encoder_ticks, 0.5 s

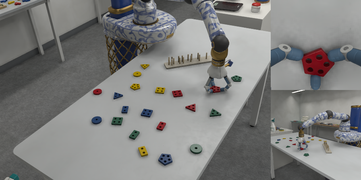R joints -7 78 -40 55 47 61 6, 658 -106 1, -1 1 -100, 81 -59 -1, 44, tips 0 -31 135, 26 14 132, -26 14 132. Torso joints 538. Base. Camera 1299 -1120 833, -64 51 -57, 66 75 -7
1967,2935,1592,2679,2578,2740,2112,44,0,-31,135,26,14,132,-26,14,132,538,0,0,2048

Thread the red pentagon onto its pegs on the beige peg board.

1961,2918,1589,2696,2574,2739,2109,29,0,-26,135,17,10,128,-17,10,128,538,0,0,2048
